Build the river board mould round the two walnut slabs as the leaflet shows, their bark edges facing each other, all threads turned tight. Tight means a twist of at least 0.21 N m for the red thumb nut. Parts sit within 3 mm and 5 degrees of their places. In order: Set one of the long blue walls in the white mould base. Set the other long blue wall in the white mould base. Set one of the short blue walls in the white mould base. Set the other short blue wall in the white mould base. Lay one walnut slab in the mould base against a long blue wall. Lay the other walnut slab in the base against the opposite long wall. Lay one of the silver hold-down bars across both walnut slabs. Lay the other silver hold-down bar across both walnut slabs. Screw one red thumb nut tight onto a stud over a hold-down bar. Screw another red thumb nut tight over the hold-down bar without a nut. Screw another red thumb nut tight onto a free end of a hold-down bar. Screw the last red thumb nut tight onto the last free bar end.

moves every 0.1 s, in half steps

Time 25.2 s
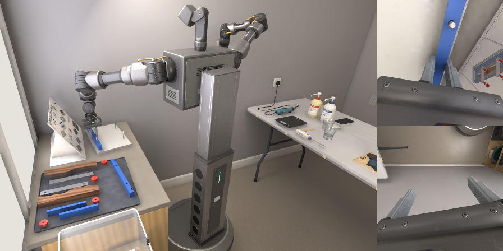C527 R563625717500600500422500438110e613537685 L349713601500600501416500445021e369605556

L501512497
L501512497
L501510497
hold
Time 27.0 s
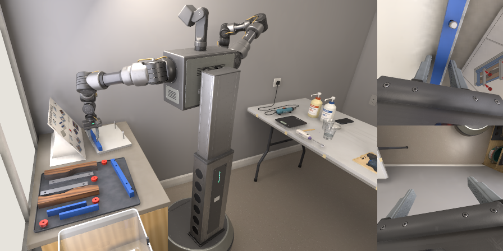C527 R564624717500600500422500438110e613537685 L349715601500600500416500445036e369606557

hold
L502486499
L501468497
L501448493
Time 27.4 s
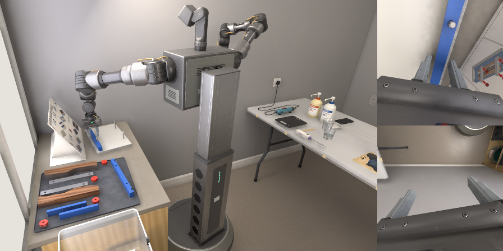C527 R563625717500600500422500438110e613537685 L349711601500600500416500445036e369605556

L508440488
L517448478
L527468465
L541486442
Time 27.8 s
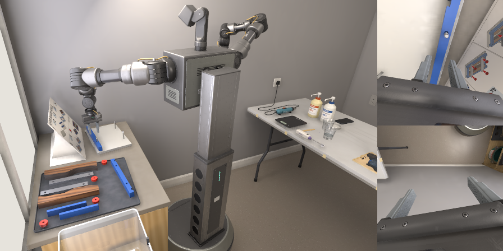C527 R564625717500600500422500438110e613537685 L353702596500600500416500445036e367599548

L556492422e496484417
L570496403500502500500
L577496394
L581500388
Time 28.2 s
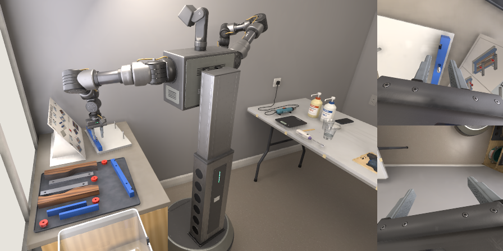C527 R563625717500600500422500438110e613537685 L367701577499600500416499446036e367596530

L583500387
L583504387
L583506387e528488401
L582510385
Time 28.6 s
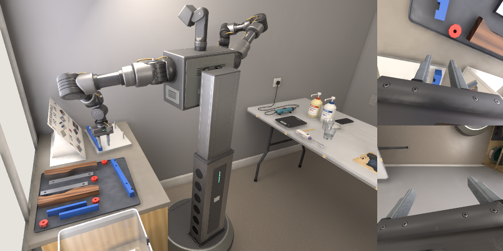C527 R563624717500600500422500438110e613537685 L383702555499600500416500446036e371595509

L583510387
L583512387499502498500
L583514387
L581516388
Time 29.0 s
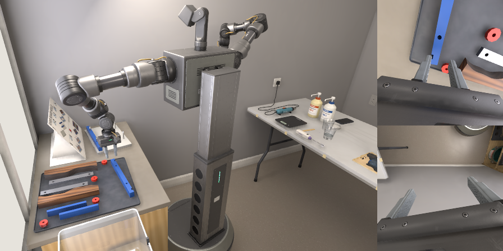C527 R564624717500600500422500438110e613537685 L399704533500600500415500447036e380593491

L581516388
L577516394
L572516403e528474462
Re500496500 L559514419e515480483
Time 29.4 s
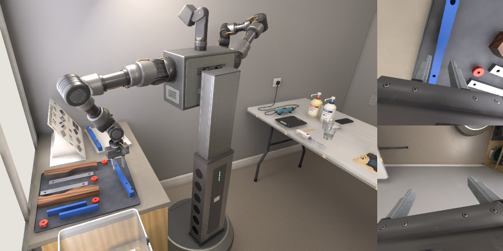C527 R564624717500600500422500438110e613536685 L414708512500600500415500447036e388589479

L541508442e503490492
L523506467e501496497
L510502487
hold
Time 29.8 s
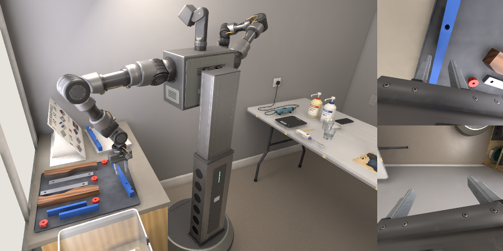C527 R563624717500600500422500438110e613536685 L418709506500600500415500447036e388587478

hold
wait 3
L503500501
hold
L503500501
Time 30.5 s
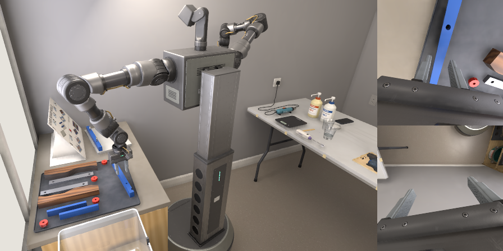C527 R564625717500600500422500438110e613536685 L418709506500600500415500447036e388587479

hold
hold
L500504500
L498522501500502500500
L497542499
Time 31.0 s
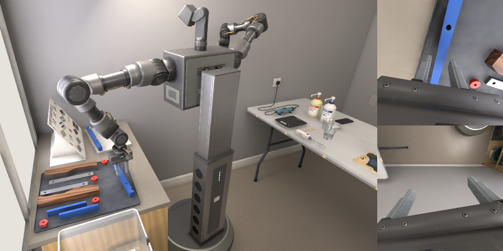C527 R564625717500600500422500438110e613536685 L418711506500600500415500447036e388589479

L497552499
L498550501500500500464
L500532500
hold
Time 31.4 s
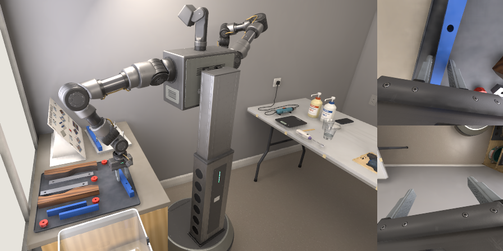C527 R563624717500600500422500438110e613536685 L418719506500600500415500448025e385597484

hold
hold
hold
L500494500
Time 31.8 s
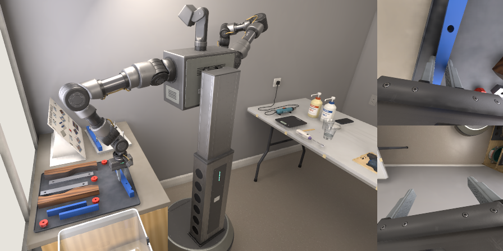C527 R564624717500600500422500438110e613536685 L418719506500600500415500448021e385598484

L500474500
L499450503
L497432508500504500500
L494428516500510500500
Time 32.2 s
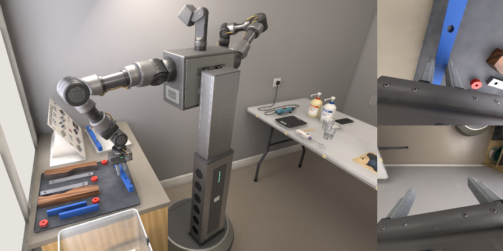C527 R563624717500600500422500438110e613536685 L418710507500600500414500449021e387590480

L485442530500522500500
L475464549500536500500
L462480575502556499500
L454482597502572499500
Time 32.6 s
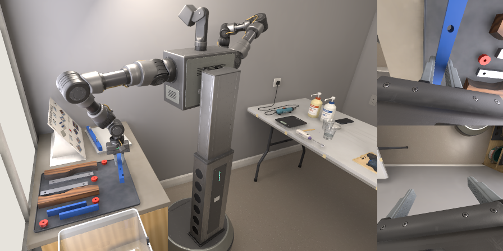C527 R564624717500600500422500438110e613536685 L412703518501600500403501476021e388586479

L447482618500586500500
L446480625501592502500
L450480629501592502500
L455482630501592502500
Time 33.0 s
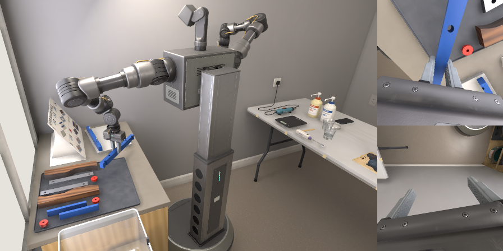C527 R563624717500600500422500438110e613536685 L402699543501600500407500537021e379596492

L460486632498594501500
L465488634498594501500
L471490638500594500500
L475492636500594500500e469516632
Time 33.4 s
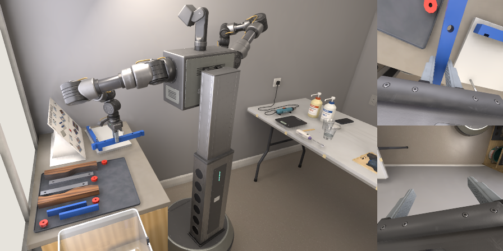C527 R563624717500600500422500438110e613536685 L396697569501600499448501586021e371605516

L477494636501594502500e474494639
L475496636501594502500e481480640
L472500635502594499500e492478631
L469502637502594499500e503486625
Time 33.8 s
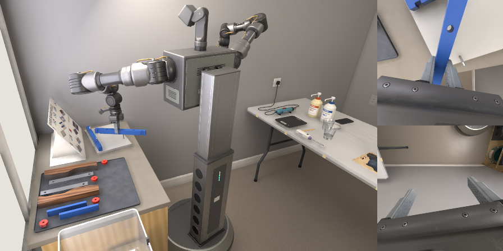C527 R564624717500600500422500438110e613536685 L390697596501600499511501599021e367603543

L467506633503594501500e511490619
L466508631501594502500
L467508622501588502500
L469506613500580500500
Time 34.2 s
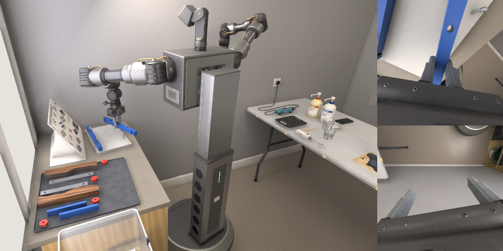C527 R563625717500600500422500438110e613536685 L384699621500600499566501575021e370602567

L475506586502562499500
L482504562502544499500
L490502528501524502500
hold
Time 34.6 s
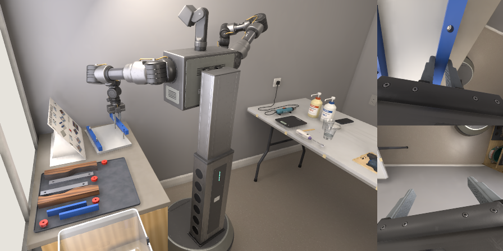C527 R563625718500600500422500438110e613536685 L381699632500600500584501554021e375601579

L499498498
hold
hold
L500500500
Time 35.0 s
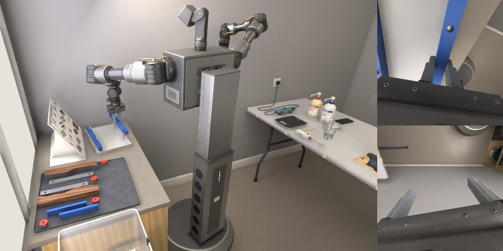C527 R563625717500600500422500438110e613536685 L381699632499600500584501555021e375601579

L500502500
L499506498
L501510497
L499510498
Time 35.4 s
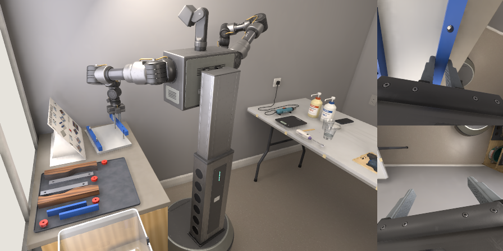C527 R563625717500600500422500438110e613536685 L381701631499600500584501555021e375602579

L500510500
L500510500
L502512499
L502512499
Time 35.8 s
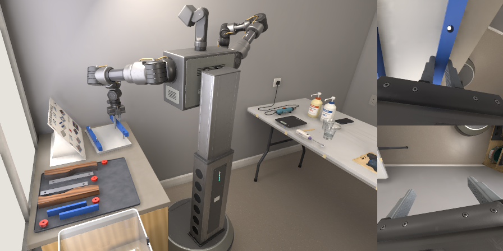C527 R564625717500600500422500438110e613536685 L381703632499600500584501555021e375604579

L500510500
L500510500
L500510500
L500510500
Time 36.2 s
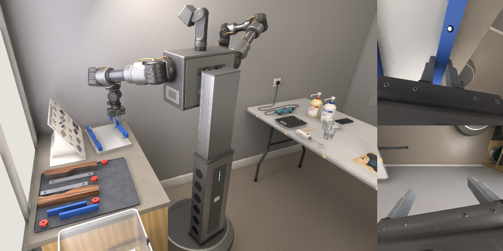C527 R564624717500600500422500438110e613536685 L381705632499600500584501555021e376605580

L500514500
L500498500
hold
hold
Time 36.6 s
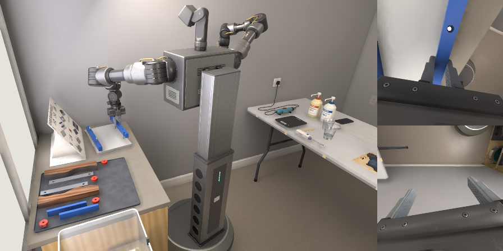C527 R563625717500600500422500438110e613536685 L381705632499600500584501555021e376605580

hold
hold
hold
L500500500
L499502498
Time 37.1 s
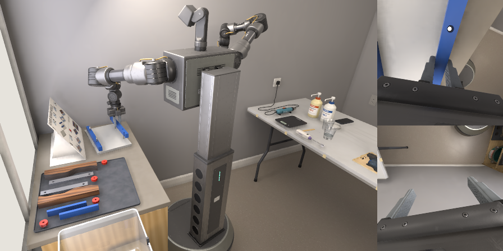C527 R564625717500600500422500438110e613536685 L381705632499600500584501555021e376605580

L500502500
L503502501
L503502503
L502502504
L498502501
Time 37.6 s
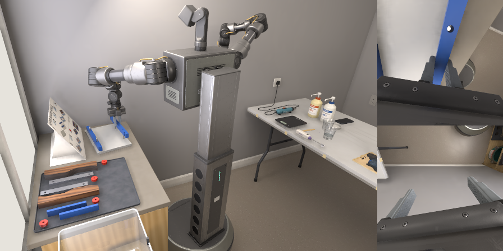C527 R564624717500600500422500438110e613536685 L381705632499600500584501555021e376605580

L499502498
hold
hold
L499504498
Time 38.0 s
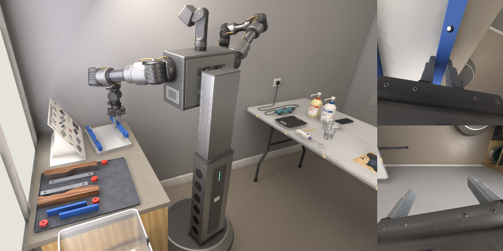C527 R564625717500600500422500438110e613536685 L381705632499600500584501555021e376605580

L500508500
L500512500
L500500500
hold
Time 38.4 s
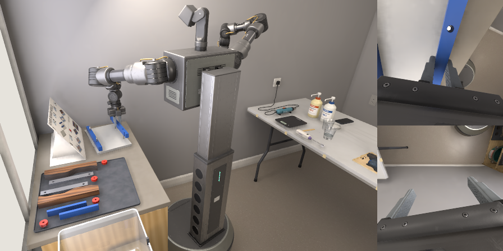C527 R564625717500600500422500438110e613536685 L381705632499600500584501555021e376605580

hold
hold
L500496500
hold
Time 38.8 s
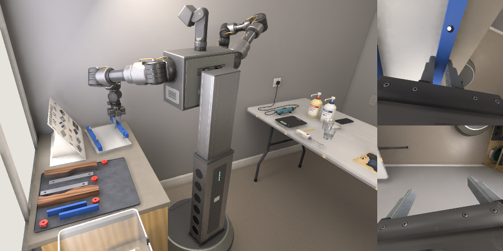C527 R564624717500600500422500438110e613536685 L381705632499600500584501555021e376605580

hold
L499500498
L499502498
L500502500
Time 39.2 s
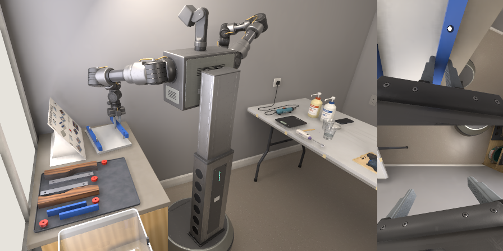C527 R563625717500600500422500438110e613536685 L381706632499600500584501555021e376605579

L502500504500502500500
hold
L498498501
L500498500
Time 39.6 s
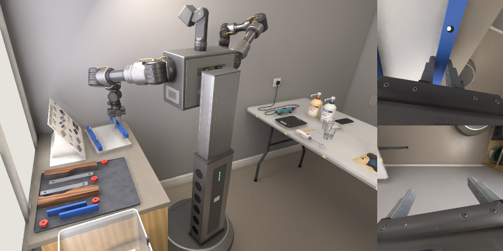C527 R564624717500600500422500438110e613536685 L381706632500600499584501554021e376606580

L502498499
hold
L500498500
L500502500
L500508500
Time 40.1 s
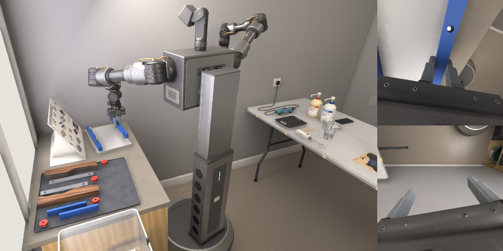C527 R563624717500600500422500438110e613536685 L381706632499600500584501554021e376606580

L500512500
L500512500499500498500
L500510500
L500510500
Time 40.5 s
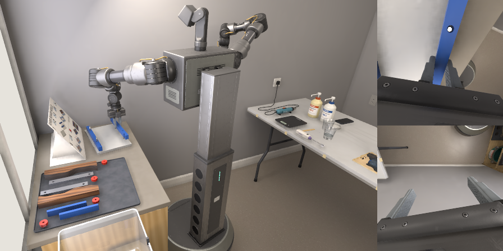C527 R563625717500600500422500438110e613536685 L381708632500600500584500554021e377607580

L500510500
L500512500
L500512500
L500512500
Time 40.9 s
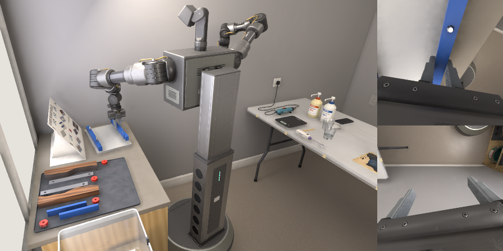C527 R564625717500600500422500438110e613536685 L381711632500600500584500554021e377609581

L500510500
L500510500
L500510500
L500512500
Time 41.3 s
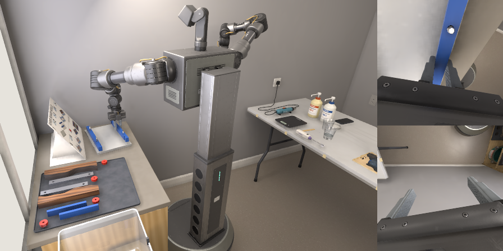C527 R564625717500600500422500438110e613536685 L381713632500600500584500554021e378610581

L500512500
L500512500
L500510500
L500510500
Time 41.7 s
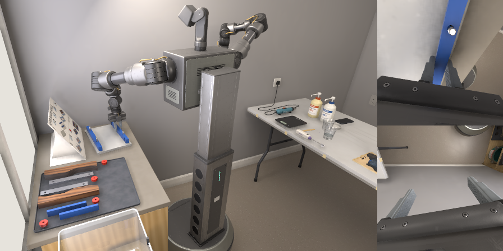C527 R563625717500600500422500438110e613536685 L381716632500600500584500554021e379612581

hold
L500502500
L500502500
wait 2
L500500500500500500500
hold
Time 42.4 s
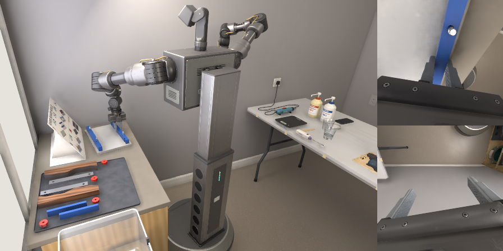C527 R564625717500600500422500438110e613536685 L381716632500600500584500554021e379612581

hold
hold
L500498500
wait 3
L500500500500500500515
hold
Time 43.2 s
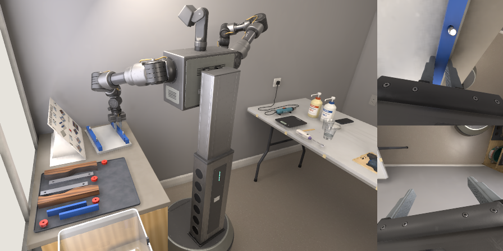C527 R564624717500600500422500438110e613536685 L381716632500600500584500554022e379612581

hold
hold
L500496500
L500476500
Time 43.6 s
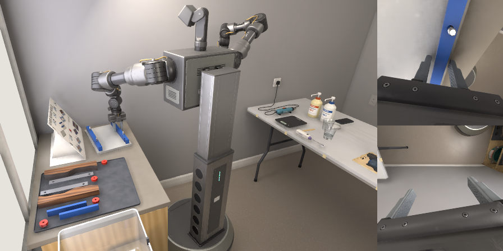C527 R564625717500600500422500438110e613536685 L381716632500600500584500554036e379612581

L499454498500500500490
L501440491500498500500
L501440478500496500500
L499456461500492500500
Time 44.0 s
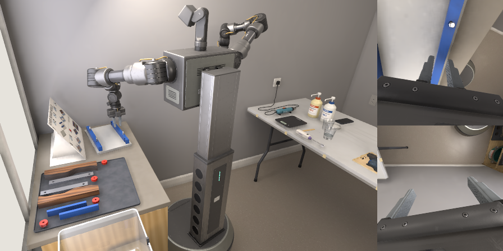C527 R564625717500600500422500438110e613536685 L381704629500600500583500556026e375606578

L499474442500486500500
L500486413499480498500
L501486389500476500500
L500486372500474500500
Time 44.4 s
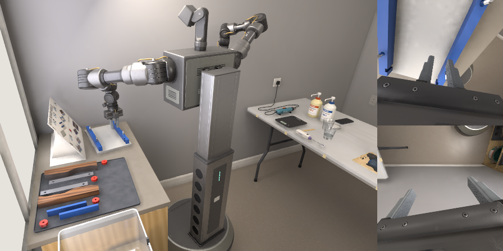C527 R563625718500600500422500438110e613536685 L381701612499600500575500567026e370604562

L502484365500472500500
L500484361499470498500
L500484361499468498500e495478363
L500484361499468498500e505474368
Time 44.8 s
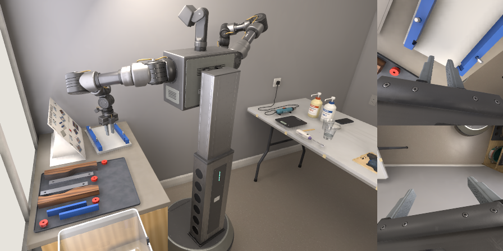C527 R564625717500600500422500438110e613536685 L381698585500600500559500581026e367601536

L502484360500470500500
L503484362500472500500
L503486362500470500500
L501484363499470498500
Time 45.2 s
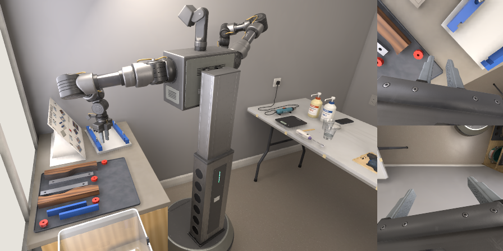C527 R563625717500600500422500438110e613536685 L381695557499600501542500591026e371596509

L500484361499470498500
L501484363500470500500
L500484361500470500500
L500482361500470500500
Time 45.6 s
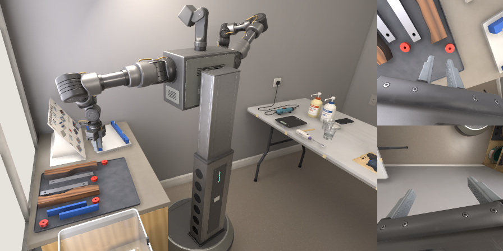C527 R563625717500600500422500438110e613536685 L381692530500600501522499597026e385588483

L501482363500470500500e592460399
L501484363500470500500e597464410
L502484365500470500500e597470422
L501484363500470500500e594464434
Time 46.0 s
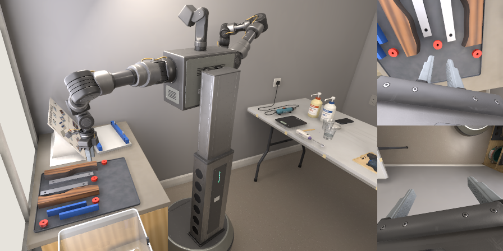C527 R564625717500600500422500438110e613536685 L382688503500600501502499600026e404580464

L501484363500470500500e587468448
L500484361500470500500e580470458
L500484361500470500500e576478464
L502482360498470501500e565480473
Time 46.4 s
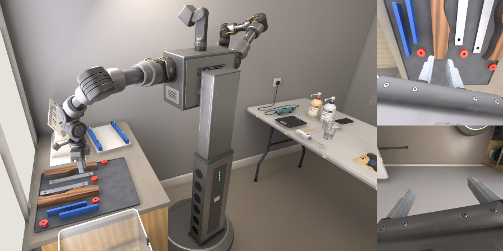C527 R564624717500600500422500438110e613536685 L382685476500600501481499598026e420574455

L501484367498470501500e551484481
L501484374500472500500e538490486
L501488389500476500500
L500490413500482500500
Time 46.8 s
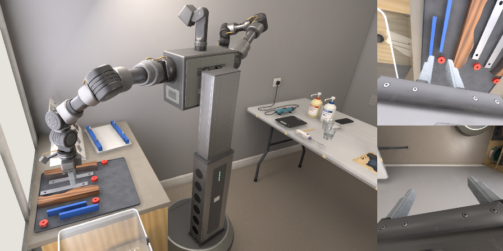C527 R564624717500600500422500438110e613536685 L382682452500600501464499593026e429572452

L499494442498486501500
L500496470
hold
hold
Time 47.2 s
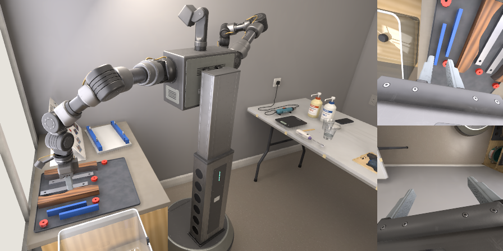C527 R564625717500600500422500438110e613536685 L382682447499600500460499592026e429572452

hold
hold
hold
L498500501
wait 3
R500502500 L500502500
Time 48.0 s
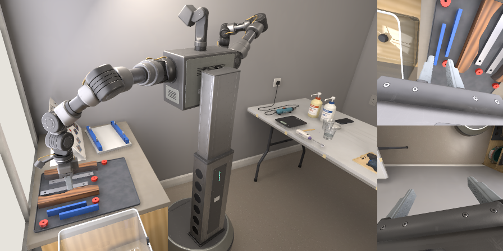C527 R564625717500600500422500438110e613536685 L382682447499600500460500592026e429572452

R500510500e500510500 L500510500e500512500
R500524500e500524500 L500524500e500526500
R500540500e500540500 L500538500e498540501
R500552500e501550502 L500552500e496550502
